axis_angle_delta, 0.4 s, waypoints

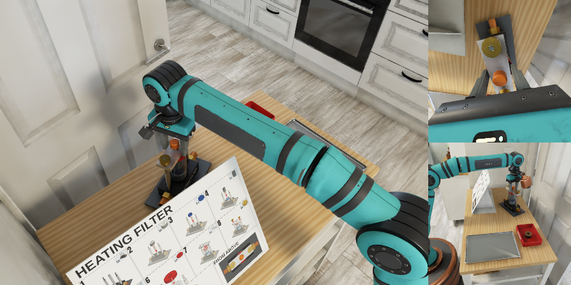R 751 327 173, 0 0 -100, 78 63 0, 47. Camera 154 507 893, 59 -30 -75, -45 -89 0

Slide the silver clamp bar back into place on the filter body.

position: -0.2 0.3 0.1; rotation: -0.06 0.11 -0.99 0.5; gripper: 5.8
